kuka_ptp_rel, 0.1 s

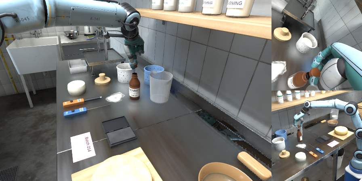R joints -23 5 15 77 25 51 -55, 850 340 202, 14 -3 -99, 42 91 3, 23, tips 18 33 148, 29 73 149, 6 75 149, -12 51 66, -26 49 60. Camera 553 -372 479, 35 80 -49, 92 -40 0

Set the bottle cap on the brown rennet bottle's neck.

PTP_REL {A1 -0.07, A2 -0.10, A3 0.43, A4 0.47, A5 0.27, A6 -0.75, A7 -0.39}
GRIP(7.9)
